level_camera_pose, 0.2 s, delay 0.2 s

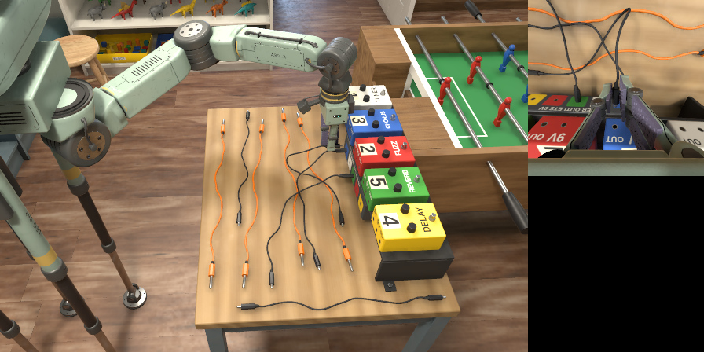R 167 752 819, 5 100 1, -10 0 99, 11. Base. Camera 843, 0 73 68, 100 0 0
R542688455505600501490500599011 B500500500

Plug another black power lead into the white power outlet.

R545696448505600500495500600000
